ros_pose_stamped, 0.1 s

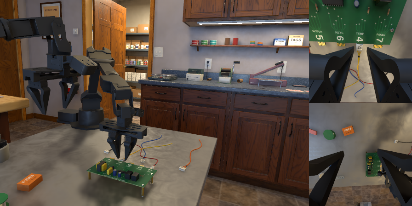R 283 -12 211, -7 4 -100, 6 100 4, 66. L 417 117 42, -1 7 -100, -100 9 1, 25. Camera 685 -440 339, -29 94 -20, 95 30 4
right_pose: {position: {x: 0.2830, y: -0.0116, z: 0.2106}, orientation: {x: -0.027, y: -0.999, z: -0.019, w: 0.036}}
right_gripper: {position: 0.0660}
left_pose: {position: {x: 0.4166, y: 0.1169, z: 0.0424}, orientation: {x: -0.675, y: 0.737, z: 0.027, w: 0.020}}
left_gripper: {position: 0.0251}

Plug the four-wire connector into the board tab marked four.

right_pose: {position: {x: 0.2830, y: -0.0116, z: 0.2107}, orientation: {x: -0.027, y: -0.999, z: -0.020, w: 0.037}}
left_pose: {position: {x: 0.4068, y: 0.1333, z: 0.0623}, orientation: {x: -0.677, y: 0.736, z: 0.021, w: 0.014}}
